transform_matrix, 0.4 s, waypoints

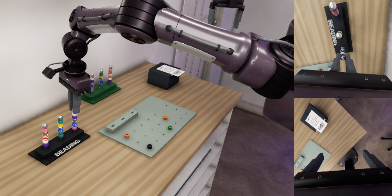R 555 -230 1209, 0 0 -100, -43 -91 0, 110. L 566 435 994, 0 0 -100, 100 6 0, 14. Base. Camera -205 831 1509, 65 -59 -47, -62 -77 11
right matrix: 0.905 -0.425 -0.001 0.555 -0.425 -0.905 0.001 -0.230 -0.002 0.000 -1.000 1.209; gripper: 0.110
left matrix: -0.056 0.998 0.002 0.566 0.998 0.056 0.003 0.435 0.003 0.003 -1.000 0.994; gripper: 0.014
base: 0.000 0.000 0.000

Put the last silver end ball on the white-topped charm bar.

right matrix: 0.905 -0.425 -0.002 0.556 -0.425 -0.905 0.000 -0.229 -0.002 0.001 -1.000 1.209
left matrix: -0.057 0.998 0.000 0.567 0.998 0.057 0.002 0.436 0.002 0.000 -1.000 0.992; gripper: 0.029
